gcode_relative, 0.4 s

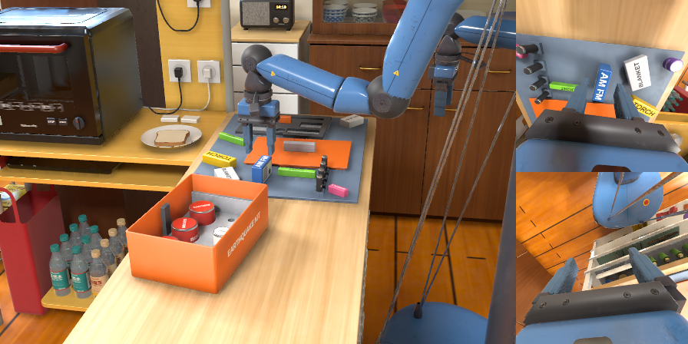R 145 -218 120, 0 0 -100, 0 100 0, 94. L 512 214 103, -1 0 -100, 99 15 -1, 47. Base. Camera -119 1525 707, 40 -82 -42, -90 -43 -3

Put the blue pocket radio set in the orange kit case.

T2 G91 G1 X1.9 Y-14.6 Z-9.2 A0.3 B-0.1 C-2.4 S46.6
